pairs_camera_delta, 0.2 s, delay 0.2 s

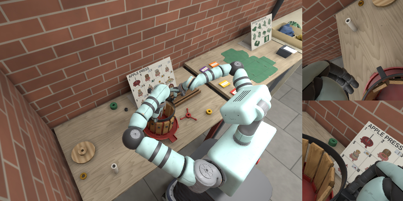R 133 -11 1161, -19 78 59, -76 -50 42, 7, tips 13 23 105, 19 43 106, 3 43 104. L 35 89 1001, 18 28 94, 37 -91 20, 28, tips 12 -19 104, 18 -60 106, 4 -59 105. Base. Camera 1092, 3 -65 -76

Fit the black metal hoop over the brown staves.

R: position x=+0 y=+0 z=-1 rotation rx=+0.1 ry=-0.1 rz=+0.0 grip=-7 thumb thumb_x=+0 thumb_y=+15 thumb_z=-4 index index_x=-2 index_y=-9 index_z=-3 middle middle_x=+0 middle_y=-3 middle_z=-2 | L: position x=+0 y=-8 z=-10 rotation rx=-0.1 ry=+0.0 rz=+0.0 thumb thumb_x=+0 thumb_y=+0 thumb_z=+0 index index_x=+0 index_y=+0 index_z=+0 middle middle_x=-1 middle_y=+1 middle_z=+0 | base forward=+0 left=+0 turn_left=+0.0
